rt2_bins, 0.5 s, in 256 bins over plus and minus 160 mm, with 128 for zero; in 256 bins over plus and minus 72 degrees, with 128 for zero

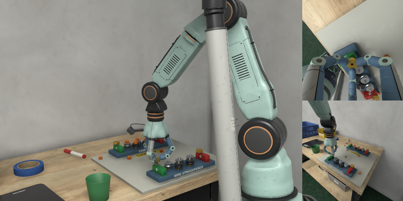R 314 140 72, -1 0 -100, 53 -85 -1, 21, tips 0 -19 132, 15 9 132, -16 9 132. Base. Camera -599 803 509, 80 -57 -19, -58 -81 -2

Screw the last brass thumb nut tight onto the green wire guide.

0 129 128 124 128 128 128 244 128 129 127 126 126 127 129 128 128 128 128 128
